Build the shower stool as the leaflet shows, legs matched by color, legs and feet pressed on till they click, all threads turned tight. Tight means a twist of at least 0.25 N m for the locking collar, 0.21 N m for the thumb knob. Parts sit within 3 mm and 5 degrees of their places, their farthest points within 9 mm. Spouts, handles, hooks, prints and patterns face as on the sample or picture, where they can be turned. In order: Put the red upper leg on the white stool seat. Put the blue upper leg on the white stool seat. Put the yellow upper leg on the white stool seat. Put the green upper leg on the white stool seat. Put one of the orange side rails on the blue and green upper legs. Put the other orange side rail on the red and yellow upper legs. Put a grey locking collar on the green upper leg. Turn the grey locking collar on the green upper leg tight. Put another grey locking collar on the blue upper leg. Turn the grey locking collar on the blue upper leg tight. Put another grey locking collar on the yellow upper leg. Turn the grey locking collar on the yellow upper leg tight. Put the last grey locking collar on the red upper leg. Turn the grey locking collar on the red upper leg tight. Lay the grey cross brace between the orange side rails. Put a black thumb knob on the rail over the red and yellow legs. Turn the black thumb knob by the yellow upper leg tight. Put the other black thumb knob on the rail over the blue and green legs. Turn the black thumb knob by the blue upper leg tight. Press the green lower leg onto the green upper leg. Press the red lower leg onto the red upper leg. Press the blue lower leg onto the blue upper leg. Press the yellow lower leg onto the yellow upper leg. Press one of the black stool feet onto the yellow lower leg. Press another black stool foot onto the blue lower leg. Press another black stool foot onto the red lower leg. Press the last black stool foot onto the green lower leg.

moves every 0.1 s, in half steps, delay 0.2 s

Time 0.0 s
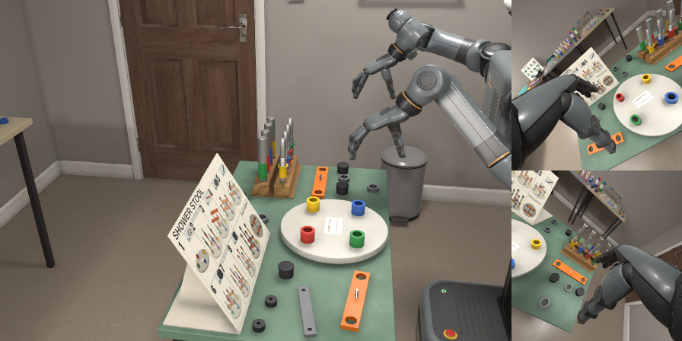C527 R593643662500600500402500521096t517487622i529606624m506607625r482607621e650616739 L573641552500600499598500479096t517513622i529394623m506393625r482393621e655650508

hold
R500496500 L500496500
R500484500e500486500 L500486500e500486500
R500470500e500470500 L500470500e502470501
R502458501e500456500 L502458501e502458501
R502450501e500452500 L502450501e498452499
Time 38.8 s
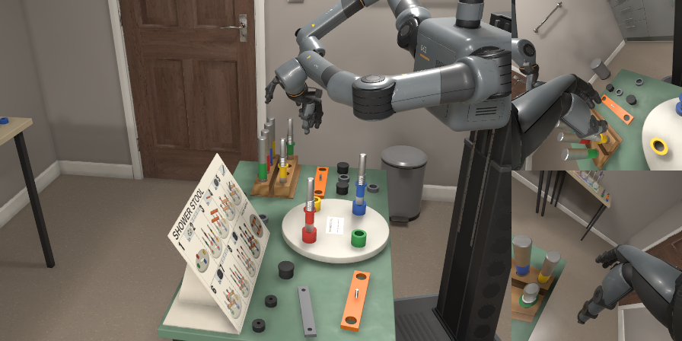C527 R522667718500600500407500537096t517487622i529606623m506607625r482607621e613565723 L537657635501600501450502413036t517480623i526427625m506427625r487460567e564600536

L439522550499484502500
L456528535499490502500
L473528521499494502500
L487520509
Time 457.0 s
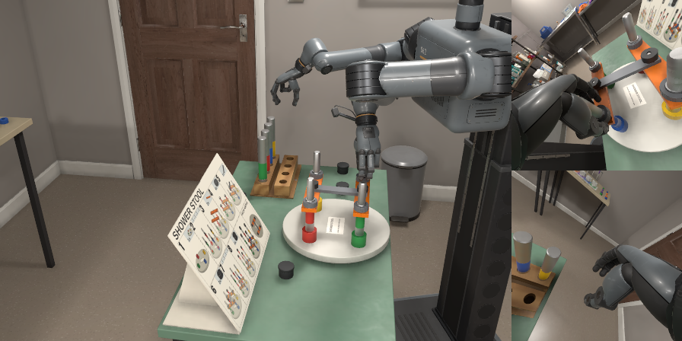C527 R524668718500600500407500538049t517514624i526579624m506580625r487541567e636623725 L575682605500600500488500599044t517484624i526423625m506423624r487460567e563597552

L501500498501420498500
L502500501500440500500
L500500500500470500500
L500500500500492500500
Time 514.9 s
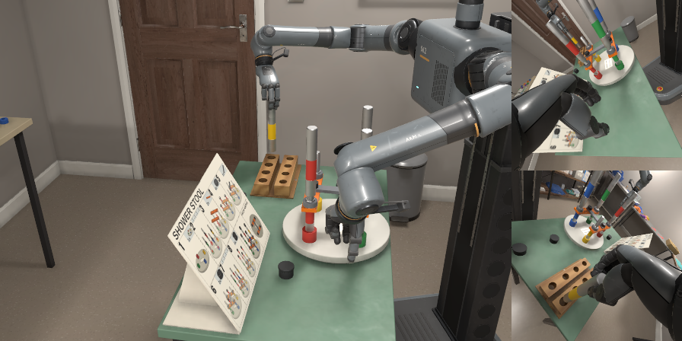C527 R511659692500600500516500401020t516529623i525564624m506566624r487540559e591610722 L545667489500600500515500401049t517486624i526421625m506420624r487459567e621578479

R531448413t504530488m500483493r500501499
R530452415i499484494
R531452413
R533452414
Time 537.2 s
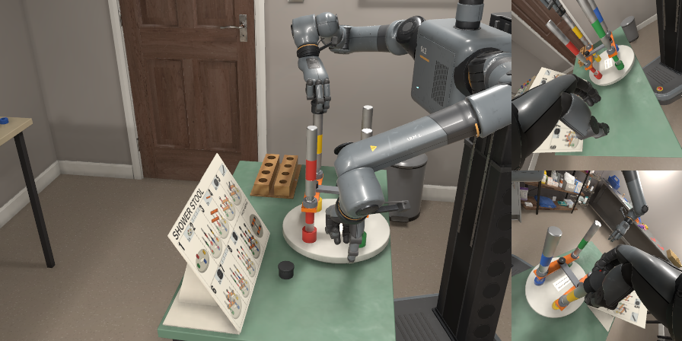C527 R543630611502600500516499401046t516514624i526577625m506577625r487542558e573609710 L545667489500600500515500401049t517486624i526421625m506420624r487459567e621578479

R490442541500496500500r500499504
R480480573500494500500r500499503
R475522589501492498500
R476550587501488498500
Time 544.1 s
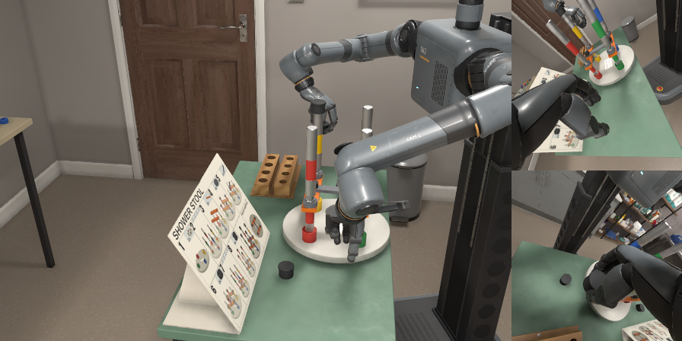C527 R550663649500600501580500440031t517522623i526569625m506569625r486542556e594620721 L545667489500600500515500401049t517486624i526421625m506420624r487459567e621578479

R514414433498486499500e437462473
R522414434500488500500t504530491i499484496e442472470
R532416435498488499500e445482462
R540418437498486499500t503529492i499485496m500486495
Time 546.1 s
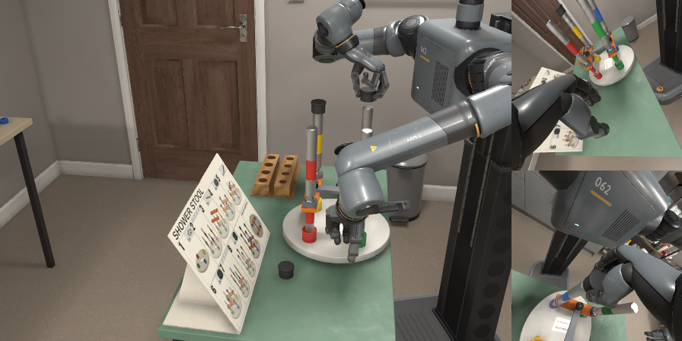C527 R576621604500600500594500465031t516522623i526569625m506569625r486542556e556610689 L545667489500600500515500401049t517486624i526421625m506420624r487459567e621578479

R504510499
R502510499t504528492i499485496m500487495
R502512499t504529491
R502512501
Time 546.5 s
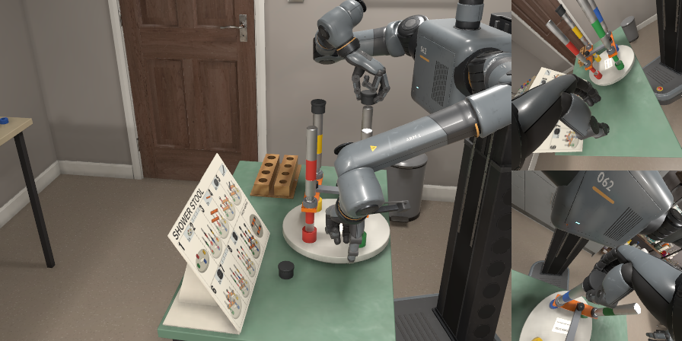C527 R577624604500600500594500465031t516521623i526569625m506569624r486542556e557611689 L545667489500600500515500401049t517486624i526421625m506420624r487459567e621578479

R500512500
R500510500
R500510500
R500510500
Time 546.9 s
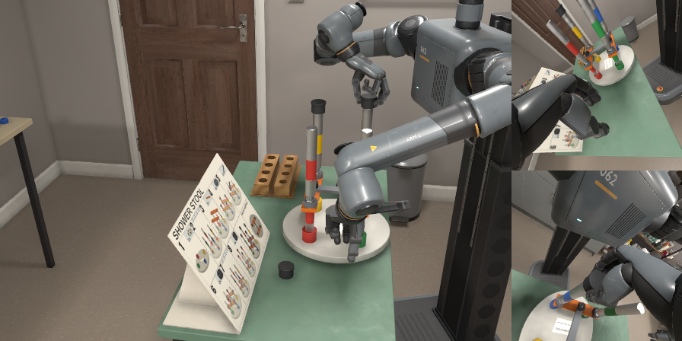C527 R577626604500600500594500465031t517522623i526569625m506569624r486542556e557613690 L545667489500600500515500401049t517486624i526421625m506420624r487459567e621578479

R500512500
R500512500
R500512500
R500512500
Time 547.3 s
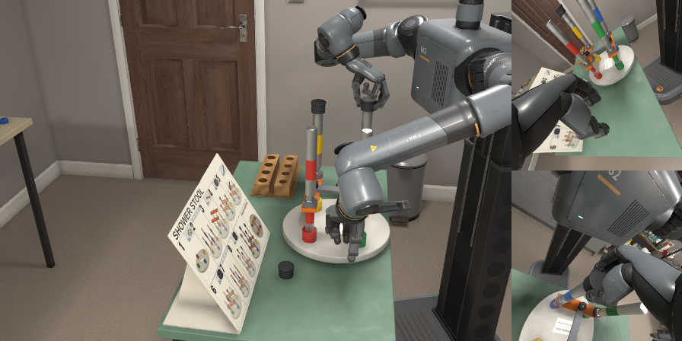C527 R577629604500600500594500465031t517522623i526569625m506569624r486542556e558614690 L545667489500600500515500401049t517486624i526421625m506420624r487459567e621578479

R500510500
R500510500
R500508500
R500504500
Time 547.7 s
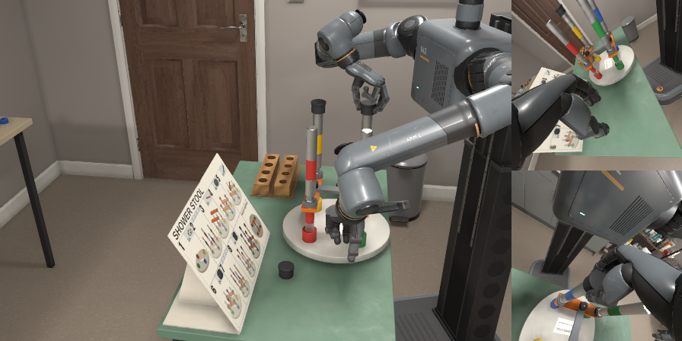C527 R577631604500600500594500465031t517522623i526569625m506569624r486542556e559615691 L545667489500600500515500401049t517486624i526421625m506420624r487459567e621578479

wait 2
R500506500
R500512500
R500516500
R500520500
R500522500t503530491i499484496m500486495
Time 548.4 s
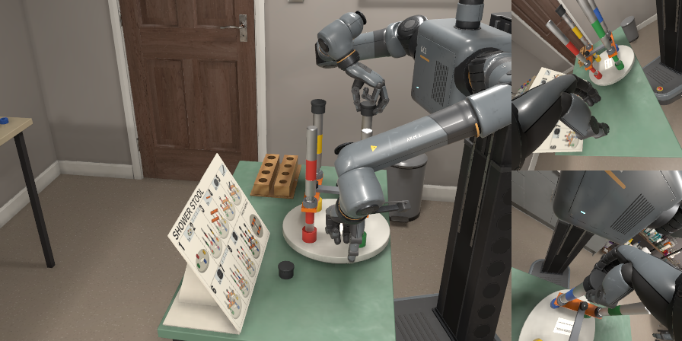C527 R577632604500600500594500465031t517522623i526569625m506568624r486542556e559615691 L545667489500600500515500401049t517486624i526421625m506420624r487459567e621578479

R498522499t503531490i499484495m500486495
R498524499t503533489i499483495m500485495
Rt504534489
R498524499t504537487i499482495m500484494
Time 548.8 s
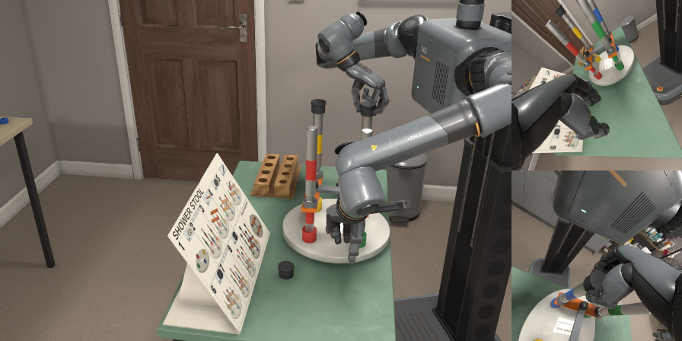C527 R577632604500600500594500465030t516521623i525568624m506568624r486542556e559616691 L546667489499600500515500401049t517486624i526421625m506420624r487459567e621578479

Rt504538486m500483493
Rm500483494
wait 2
R498504499
Rt504536488m500484494
R498502499t504535489i499483495m500484494
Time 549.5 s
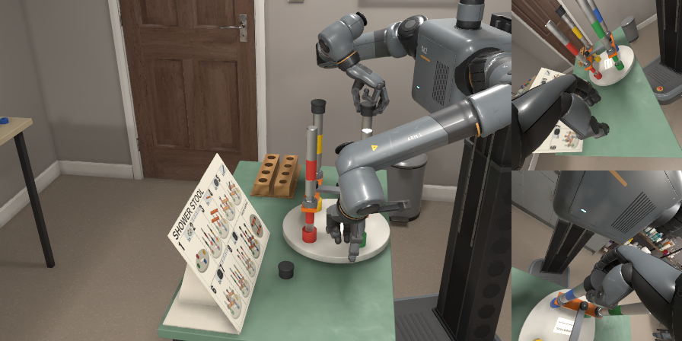C527 R577632604500600500594500465030t516521623i525568624m506568624r486542556e559616691 L546667489499600500515500401049t517486624i526421625m506420624r487459567e621578479

R500494500t503532490i499484495m500485494
R500492500t503529491i499485496m500486495
Rt503527492i499486496m500487495
Rt503525493i499487496m500488495
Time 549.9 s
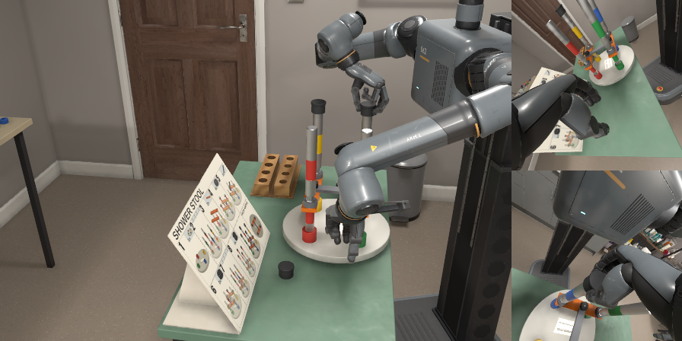C527 R577632604500600500594500465031t516521623i525569624m506568624r486542556e559616691 L545667489500600500515500401049t517486624i526421625m506420624r487459567e621578479

Rt502524494i499487497m500488496
Rt501518496i499490498m500491497 Lt500502500i500498500m500498500
R500496500t500506499i500497499m500497499 Lt500505500i500495500m500495500
Rt500500499i500501500m500501500
R500498500t500499500i500501500
R500500500t500499500i500501500m500501500
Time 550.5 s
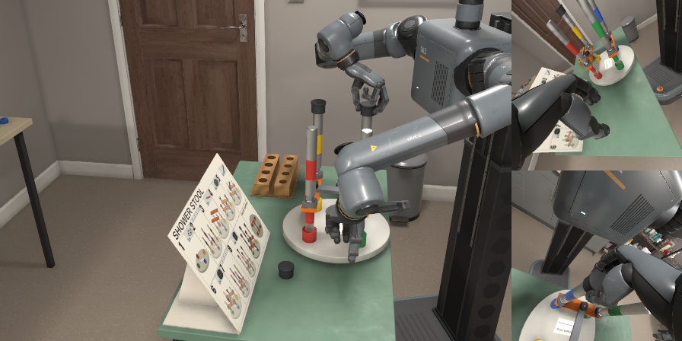C527 R577632604501600500594500465033t516520623i526570625m506569625r486542556e559616691 L545667489500600500515500401055t517489624i527417625m506417624r487459567e621578479

R500500500t500498500i500502500m500502500
R500494500t500495500i501505500m500505500r500499502 L499500502
R500474500t500493500i501509500m500509500r500499505 L491496516
R499452504t500496500i501506499r500500506 L480496532
R492442519500502500500r500499506 L470512549
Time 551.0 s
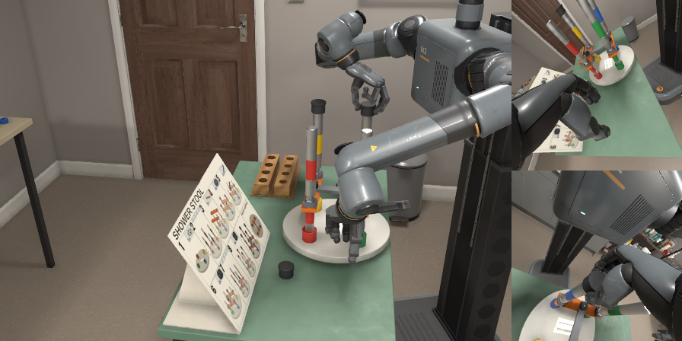C527 R577631604500600500594500465040t516517623i526573625m506573625r487542557e559615691 L545667489500600500515500401058t516490624i527416625m506416624r487459567e621578479

R484448539500504500500t500501500r500499505 L464534562
R469474568500514500500r500499504 L460550569
R458500590500524500500 L457556573e443524516
R455512599500530500500 L458558575e439524521
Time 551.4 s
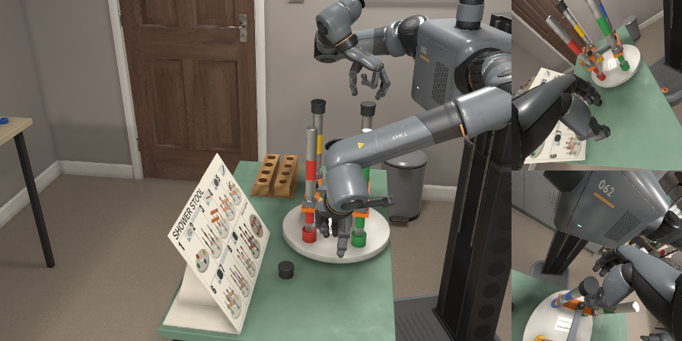C527 R575620608500600500593500463050t516513623i527579624m506580625r487541564e558610692 L539670499500600500515500401058t516491624i527416625m506416624r487459567e616580480

R455514599500534500500 L459558573e441530524
R456514595502536499500 L460560569499498502500e442534526
R457514593502538499500 L459562567e443538531
R457514593502538501500 L459564565e441542534
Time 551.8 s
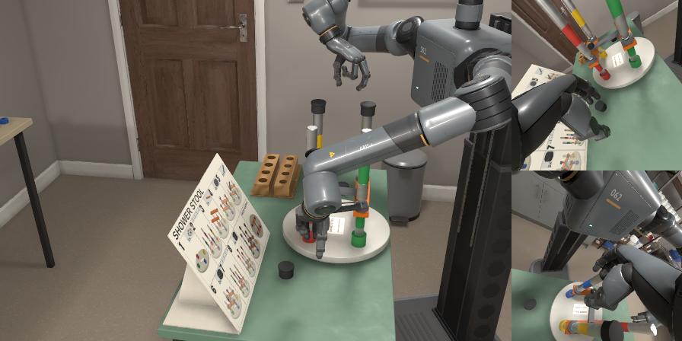C527 R565621628500600499583499444049t516514623i527579624m506580625r487540566e575609712 L530683515500600500515500401058t516491624i527416625m506416624r487459567e602586484

R456516597502538501500 L461566566
R453516599502538501500 L465562560
R454516597502538501500 L470558549
R456516595502536501500 L480550532
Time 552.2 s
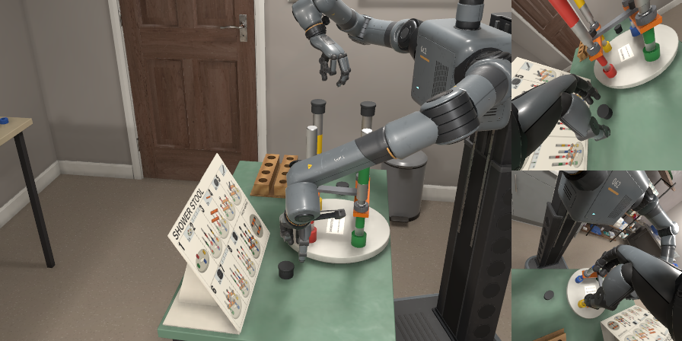C527 R556624648500600499564499423049t516514623i527579624m506580625r487540566e595604725 L521697530500600500516500401058t516491624i527416625m506416624r487459567e590596492

R455520593502536501500e543516509 L490540518
R455526593500538500500e539514508 L496522507
R457532592500538500500
R462540583502532501500
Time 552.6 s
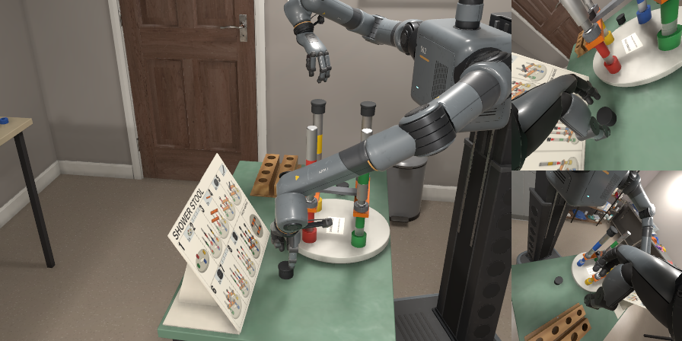C527 R545628669500600499540499408049t516514623i527579624m506580625r487540566e607606728 L516708537500600500516500401058t516491624i527416625m506416624r487459567e584605499

R467546567502522501500
R478548544502514501500
R489542522
R496526507
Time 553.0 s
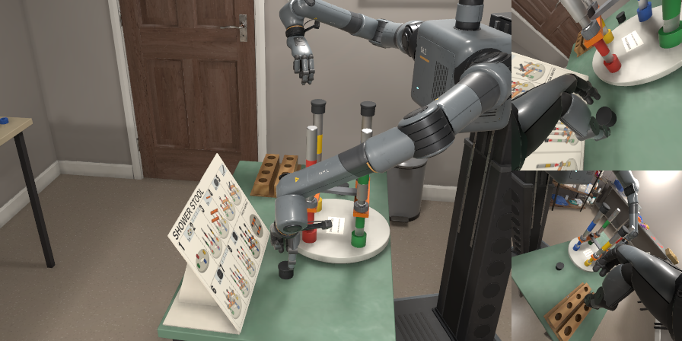C527 R537636687500600499518499402049t516514623i527579624m506580625r487540566e612610729 L516709538500600500516500401058t516491624i527416625m506416624r487459567e583606499

hold
hold
hold
Re504492499 L498510501
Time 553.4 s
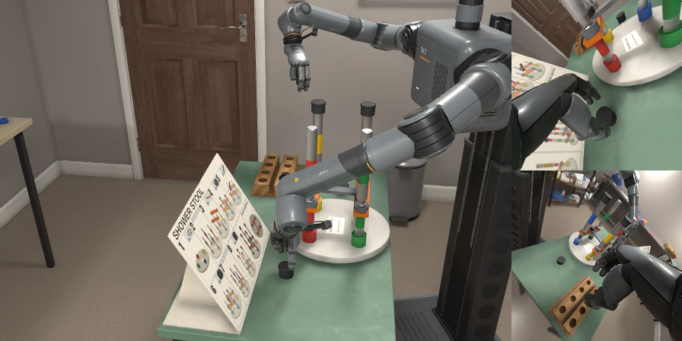C527 R536642690500600500515500401049t516514623i527579624m506580625r487540566e613612728 L516709538500600500516500401058t516491624i527416625m506416624r487459567e583606499

L495520503499500498500
L497528503
L500534500
L501530498
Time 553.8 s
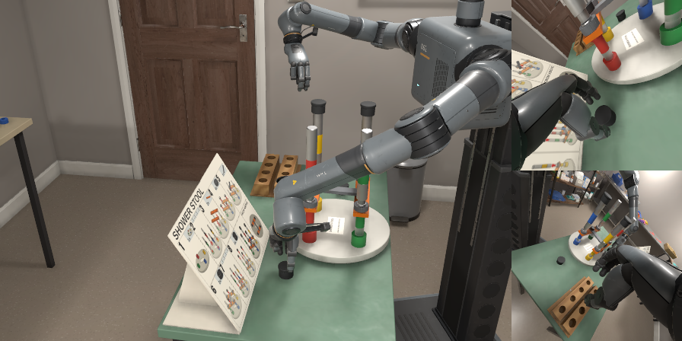C527 R536642690500600500515500401049t516514623i527579624m506580625r487540566e613611728 L515712538501600500516500401058t516491624i527416625m506416624r487459567e582607501

L500524500
L500520500
L500518500
L500510500
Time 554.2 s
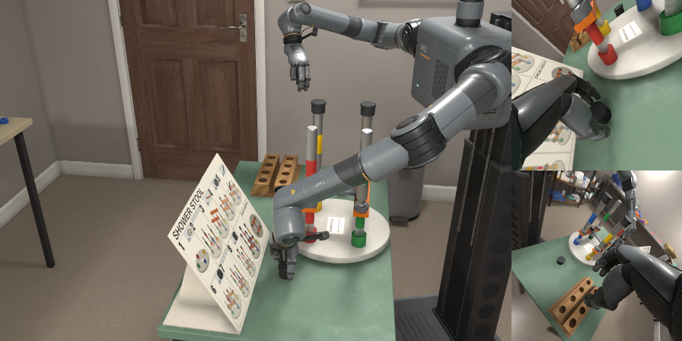C527 R536642690500600500515500401049t516514623i527579624m506580625r487540566e613611728 L515718538501600500516500401058t516491624i527416625m506416624r487459567e582612504

hold
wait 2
Lt500493500i500505500m500505500
Lt500488500i499511500m500511500
Lt500487500i499511500m500512500
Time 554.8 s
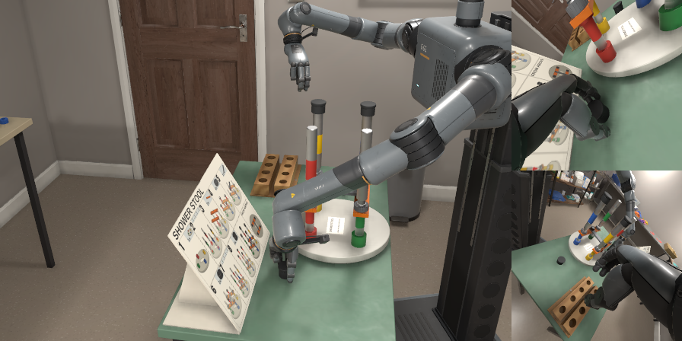C527 R536642690500600500515500401049t516514623i527579624m506580625r487540566e613611728 L515720538501600500516500401058t516490624i527416625m506416624r487459567e582614505

Lt500489500i499512500m500512500
Lt500492500i499506500m500505500
Lt500501500i500502500m500500499
Lt502483495i499508497m500507497r500500498
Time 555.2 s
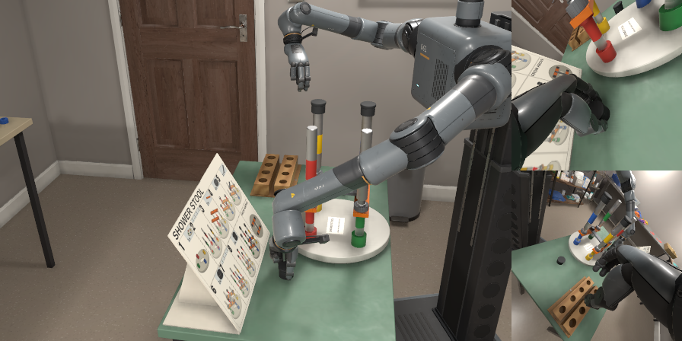C527 R536642690500600500515500401049t516514623i527579624m506580625r487540566e613611728 L515720538501600500516500401034t516479624i526429625m506428625r487459567e582614505

Lt504467489i499516495m500515495r500500497
Lt505458481i498522492m500520492r500500497
Lt505459482i498523493m500521492r500500497
L500486500t506458481i498525492m500523491r500500497
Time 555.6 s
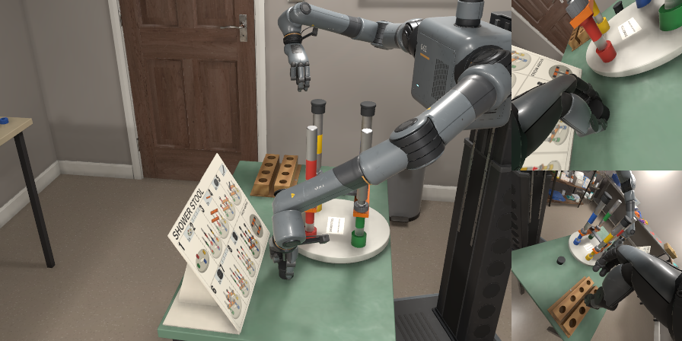C527 R536642690500600500515500401049t516514623i527579624m506580625r487540566e613611728 L515720538501600500516500401031t517476623i526429625m506429624r487459564e582614505

L500462500t506459482r500500497
L500434500t505462484i498523493m500521492r500500497e504442474
L502412501t505465486i498521494m500519493e510428467
L502396501t505468488i499519495m500517494r500499497e517426465
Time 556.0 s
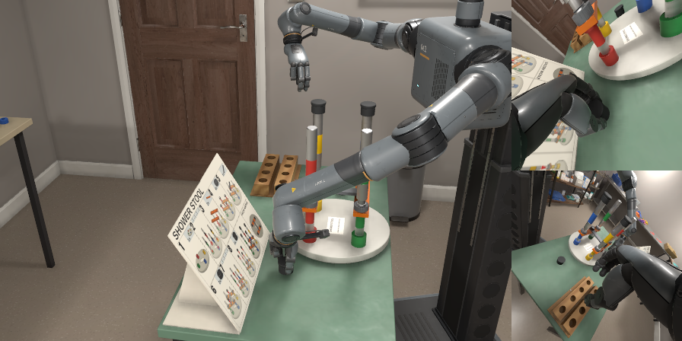C527 R535642690500600500515500401049t516514623i527579624m506580625r487540566e613611728 L515714538501600500516499401030t516476623i526430625m506429624r487459561e582611503

L502392501t504471490i499517495m500516495e519424470
Re502500501 L503390503t504473491i499516495m500515495r500499498e522426475
L505390506t503474492i499515496m500514495r500499499e525428480
L504388507502500501500t503475492r500499499e529434482
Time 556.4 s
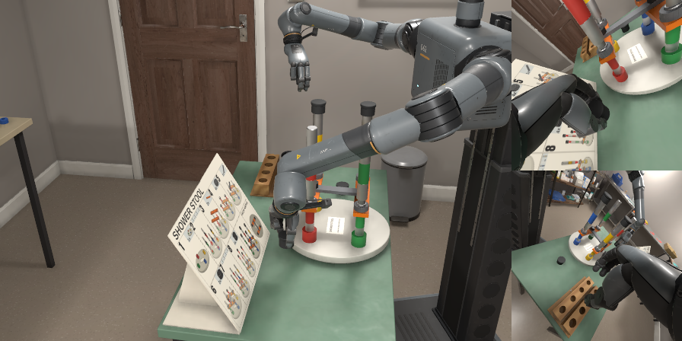C527 R536642690500600500515500401049t516514623i527579624m506580625r487540566e613611728 L516692538500600499516499401030t516476623i526430625m506429624r487458558e585595496

L503388509e527440485
L505390510e529446488
L507390512t504472491i499516496m500514495e528450492
L509390517501498498500t504471491m500515495e527454494
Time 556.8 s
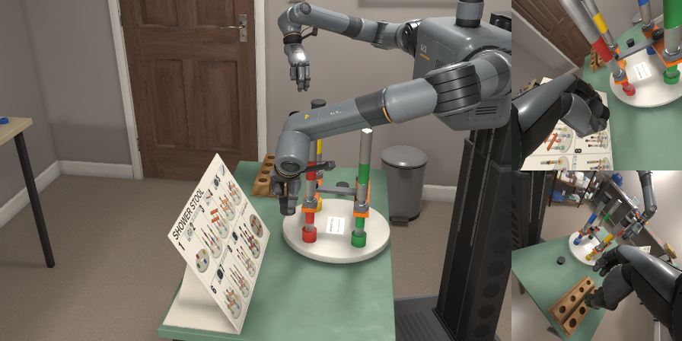C527 R536642690500600500515500401049t516514623i527579624m506580625r487540566e613611728 L517667540499600500516500401031t516476623i526430625m506429624r486457556e591580492

L513392521t504470490i499517495e526456496
L515394526e526458497
L517396532e525460501
L523402542e522464503
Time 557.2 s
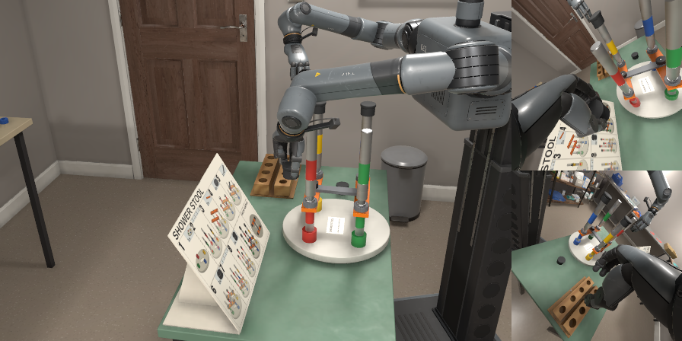C527 R536642690500600500515500401049t516514623i527579624m506580625r487540566e613611728 L519643544500600500517500401030t516476623i526430625m506429624r486457556e598570490

L530410553e520466504
L535416563e517468505
L538424568e515470507
L538450566502500501500e508476509
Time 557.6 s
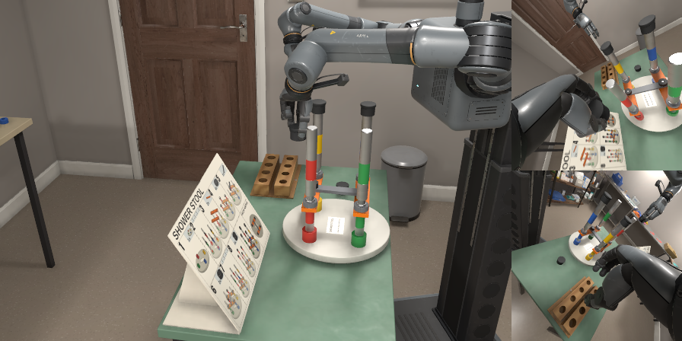C527 R536642690500600500515500401049t516514623i527579624m506580625r487540566e613611728 L525623554500600499517500401030t516476623i526430625m506429624r486457556e603562490

L536490561e502486507
L526522546e494498505
L512538522e491504503
L504536507
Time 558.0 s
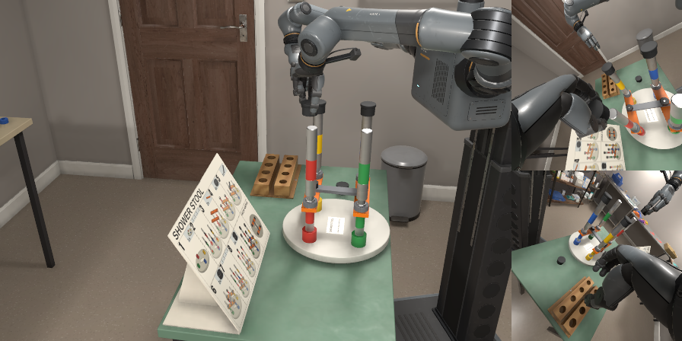C527 R536642690500600500515500401049t516514623i527579624m506580625r487540566e613611728 L533615568499600500517500401030t516476623i526430625m506429624r486457556e605556492

hold
L501504498
hold
hold
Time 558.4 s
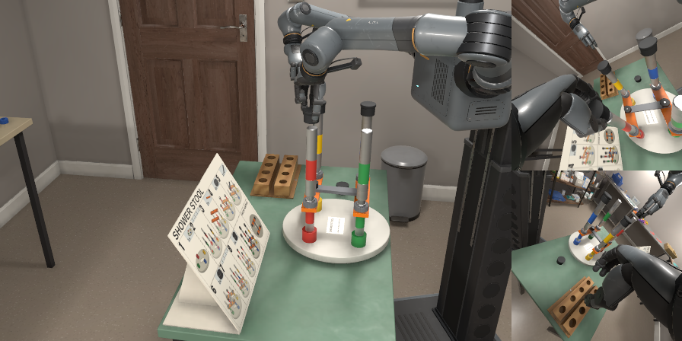C527 R535642690500600500515500401049t516514623i527579624m506580625r487540566e613611728 L534621570500600500517500401030t516476623i526430625m506429624r486457556e604557492

L500502500
L502506501
L502510499501500498500
L502510499
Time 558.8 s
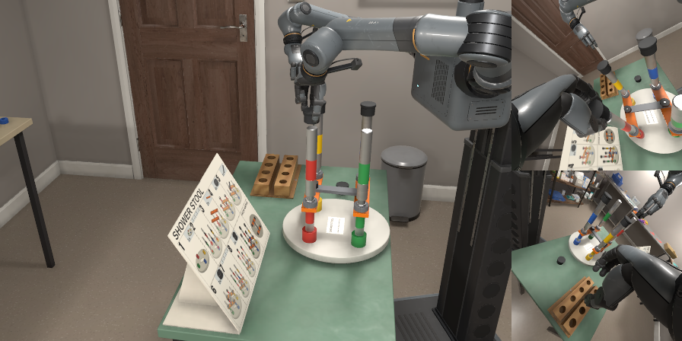C527 R536642690500600500515500401049t516514623i527579624m506580625r487540566e613611728 L534621569499600500517500401030t516476623i526430625m506429624r486457556e604557492

L502510499
L502512501
L502512501
L500512500
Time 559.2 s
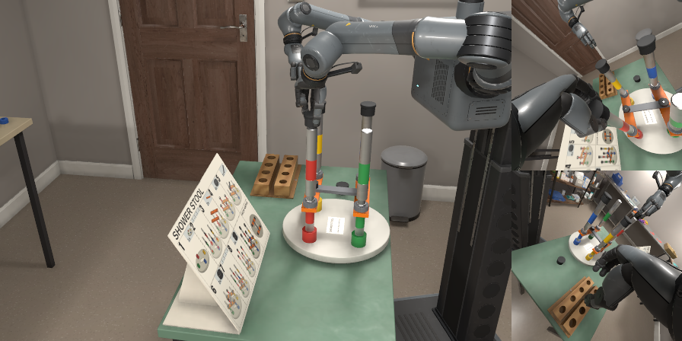C527 R536642690500600500515500401049t516514623i527579624m506580625r487540566e613611728 L534624569500600500517500401030t516476623i526430625m506429624r486457556e604558492

L500510500
L500510500
L501512498
L501512498
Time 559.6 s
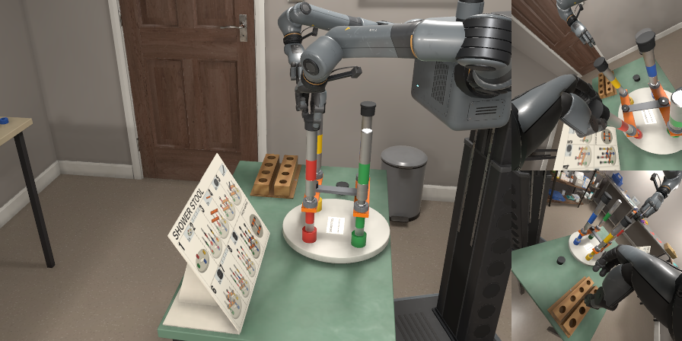C527 R536642690500600500515500401049t516514623i527579624m506580625r487540566e613611728 L534626569500600500517500401030t516476623i526430625m506429624r486457556e603559492

L500510500
L500510500
L500512500
L500512500t503471491
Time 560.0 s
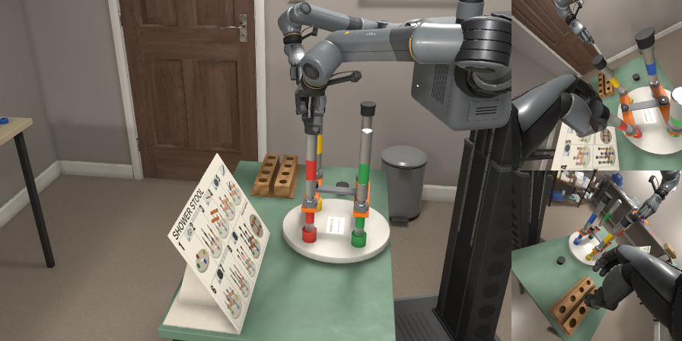C527 R536642690500600500515500401049t516514623i527579624m506580625r487540566e613611728 L534629569500600500517500401030t516476623i526430625m506429624r486457556e602560491

L500508500
hold
hold
L501504498
L501508498
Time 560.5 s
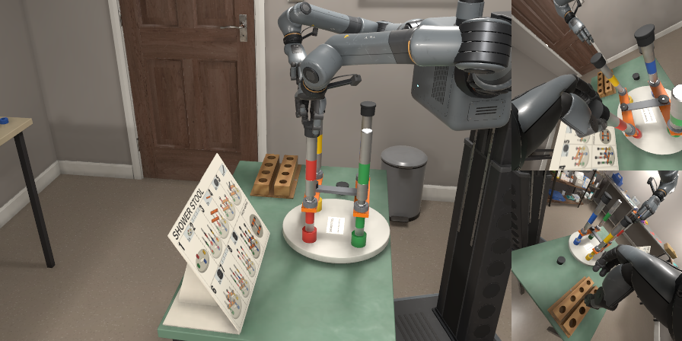C527 R536642690500600500515500401049t516514623i527579624m506580625r487540566e613611728 L534630569500600501517500401030t516477623i526430625m506429624r486457556e602560491

L501514498
L501520498
L501524498t504470490m500515495
L501528498499502498500t504468489i499517495
L501532498
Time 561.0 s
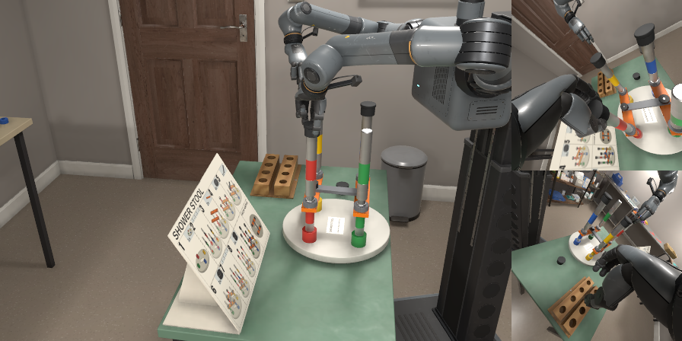C527 R536642690500600500515500401049t516514623i527579624m506580625r487540566e613611728 L534631570499600501517501401030t516477623i526430624m506429624r486457556e602561491

L501532498t504466488i499518495m500517495
Lt505464486i498519494m500517494
L501532496t505463486m500518494
hold
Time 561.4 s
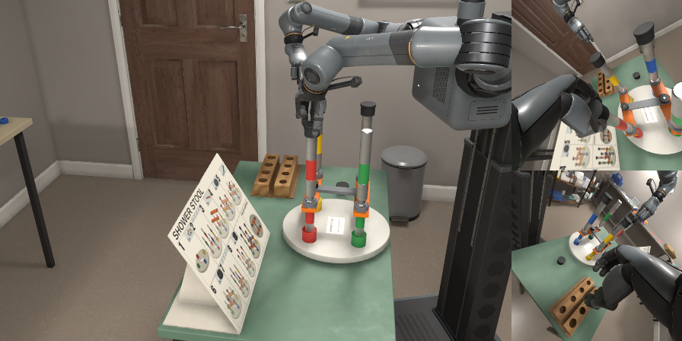C527 R536642690499600500515500401049t516514623i527579624m506580625r487540566e613611728 L534631570499600500516501401030t516477623i526431624m506430624r486457556e601561491

Lt505462485i498520494
hold
L494504498500500500500t505464486i498519494m500517494
L499508498499500498500
L501514498499500496500t505465487i498519495
L502506499t504466488i499518495m500516494
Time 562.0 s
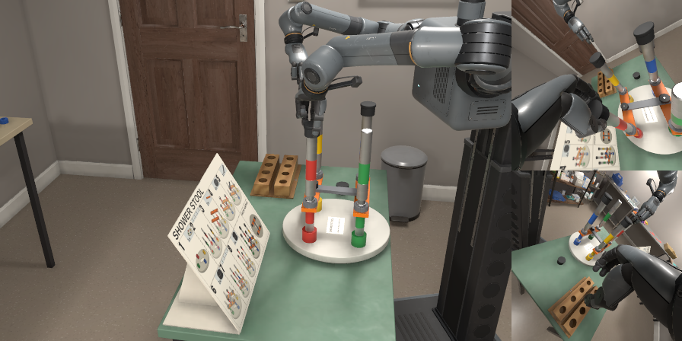C527 R536642690500600500515500401049t516514623i527579624m506580625r487540566e613611728 L534631570498600500516501401030t516477623i526431624m506430624r486457556e602561491

L501498498t504468489m500516495
L501498498t504469490i499517495m500515495
Lt504470490i499516495
Lt503471491i499516496m500514495
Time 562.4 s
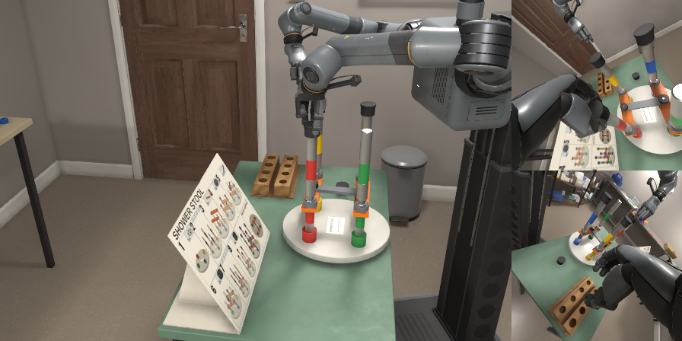C527 R536642690500600500515500401049t516514623i527579624m506580625r487540566e613611728 L534631570500600500516500401030t516477623i526431625m506430624r486457556e602561491

Lt503472491i499515496
Rt500497500i500503500m500503499 Lt502480495i499511497m500510497
Rt500496500i500505500m500504499 Lt501494499i500503499m500503499
Ri500504501m500503500 L500502500t500501500i500499500m500499500
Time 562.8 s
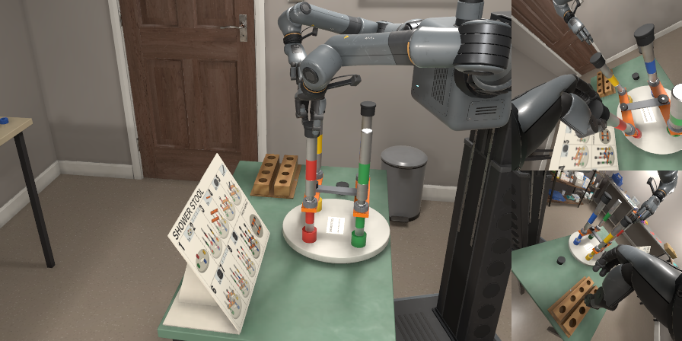C527 R536642690500600500515500401050t516514623i527580624m506580625r487540566e613611728 L534631570500600500516500401031t516477623i526430625m506429624r486457556e602561491

Lt500501500i500499500m500499500
L501502498t500501500i500498500m500498500
Lt500502500i500498500m500498500
R503502497 L500494500t500507500i501494500m500494500r500501502
R513504485 L500472500t500508500i501491500m500490500r500501505
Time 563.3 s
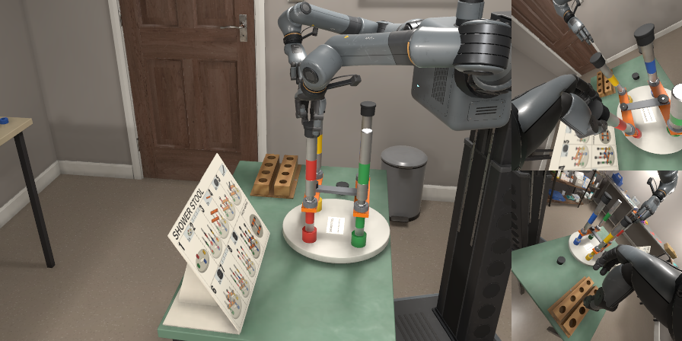C527 R536642690500600500515500401057t516510623i527584625m506584625r487540566e613611728 L534631569500600500516500401035t516479623i526428625m506427624r486457556e602561491

R523514472500496500500 L499446498t501505500i501494500m500493500r500501505
R533536460500486500500 L493428488i500498500m500499500r500501506e514480502
R540560452500476500500 L483426472r500501505e512482502
R542574446500470500500 L463462445r500501504e502500499
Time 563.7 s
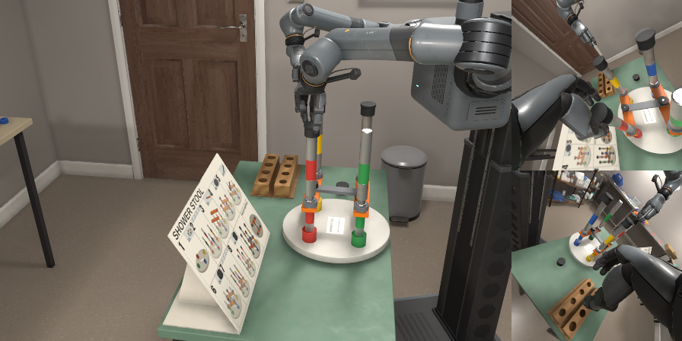C527 R538643687500600500516500401057t516510623i527584625m506584625r487540566e615612728 L534625569500600500517500401051t516486623i527420625m506418624r487458561e603560491

R542580446500466500500 L447506421t500499500e493518496
R540582445500464500500 L441534411e484524497
R540582443500464500500 L443544412r500500501
R544582446500464500500 L448550417
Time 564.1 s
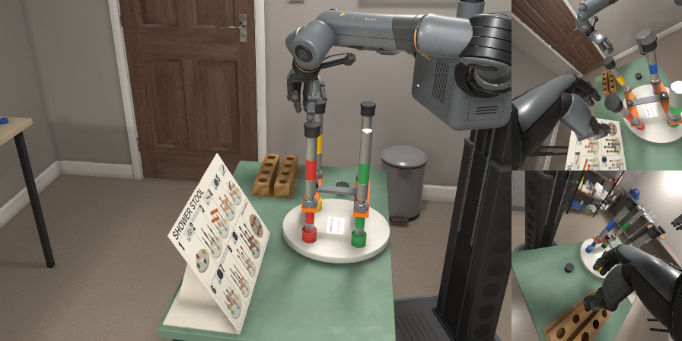C527 R547658676500600500537500407057t516510623i527584625m506584625r487540566e617617727 L527617558500600500516500401050t517487623i527420625m506420624r487460566e604560491

R543582448500464500500 L456554420
R542584450500464500500 L465556416498502501500
R540582450500464500500 L478560414e489526497
R541584448498464499500 L496564411e500522492
